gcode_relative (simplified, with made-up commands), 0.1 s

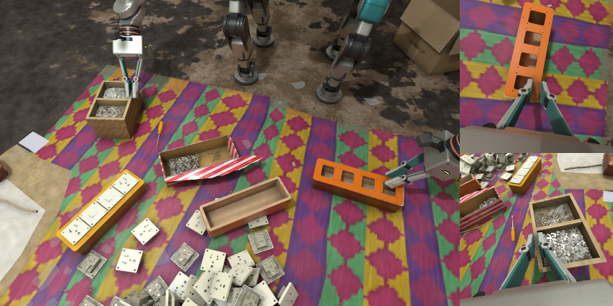R 441 -471 100, 67 20 -72, 28 -96 0, 8. L 484 376 64, 0 -39 -92, -100 2 -1, 18. Camera 1033 85 772, -55 -20 -81, -33 95 -1

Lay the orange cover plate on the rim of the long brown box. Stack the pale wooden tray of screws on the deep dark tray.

T1 G91 G1 X0.0 Y0.0 Z0.0 A0.0 B0.0 C0.0 S34.4
T2 G91 G1 X0.0 Y0.0 Z0.0 A0.0 B0.0 C0.0 S45.5
